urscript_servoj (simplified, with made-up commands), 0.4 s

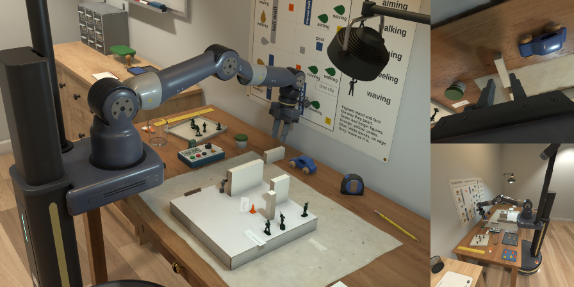R joints 2 86 18 -1 88 -1, 694 -24 93, -21 0 -98, -1 -100 1, 32. Torso joints 566. Base. Camera -451 -1126 861, 54 71 -45, 80 -60 2
servoj([0.0339, 1.5082, 0.3088, -0.0118, 1.5369, -0.0227])
rq_move(180)
set_torso([0.566])
set_base([0.000, 0.000, 0.0000])

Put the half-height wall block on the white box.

servoj([0.0354, 1.5513, 0.3803, -0.0107, 1.4233, -0.0143])
rq_move(182)
set_base([0.000, 0.000, -0.0001])
